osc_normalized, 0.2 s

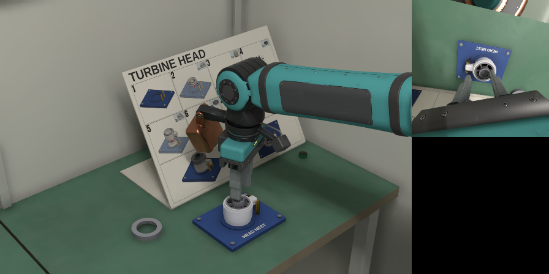R 368 -86 85, 2 0 -100, -7 100 0, 40. Camera -79 820 787, 43 -75 -50, -87 -50 -1

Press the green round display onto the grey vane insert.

[-0.019, -0.241, 0.023, 0.014, -0.102, -0.094, 0.27]
